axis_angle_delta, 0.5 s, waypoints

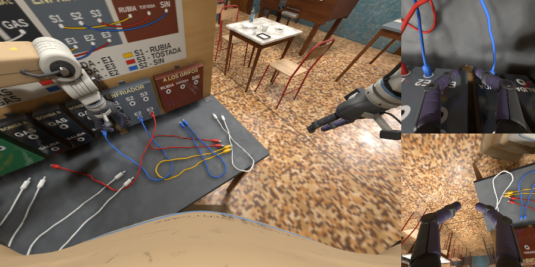R 344 -367 241, 20 3 -98, -17 99 0, 27, tips 0 -22 146, 0 22 146. L 456 363 113, 14 11 -98, -62 78 0, 27, tips 0 22 146, 0 -21 147. Base. Head 0 54. Camera 93 -1 567, 58 0 -81, 0 -100 0

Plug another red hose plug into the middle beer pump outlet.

right position: 0.0 0.1 0.0; rotation: -0.86 0.41 -0.31 0.1; gripper: 2.7; thumb: 0.0 0.0 0.0; index: 0.0 0.0 0.0
left position: -10.4 16.7 -0.8; rotation: 0.47 -0.38 0.80 28.1; gripper: 2.7; thumb: 0.0 0.0 0.0; index: 0.0 0.0 0.0
base: 0.0 0.0 0.0
head: -0.1 -0.1
